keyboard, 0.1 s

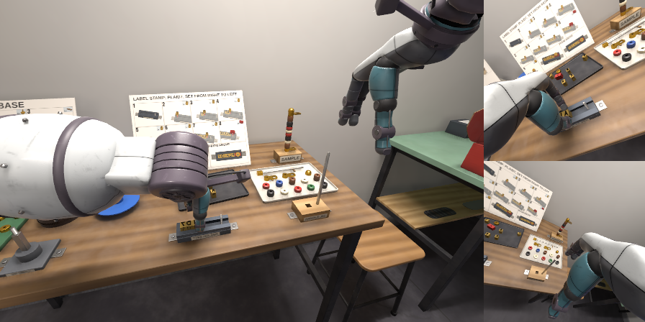R 231 140 385, 0 100 0, 3 0 100, 119, tips 21 -14 152, 30 130 154, 6 130 155. L -107 376 392, 0 100 2, 32 2 -95, 7, tips 22 -38 153, 24 -75 155, 9 -56 79. Camera 423, 0 48 88, 100 0 0

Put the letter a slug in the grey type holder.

L> z3 thumb 0 1 0
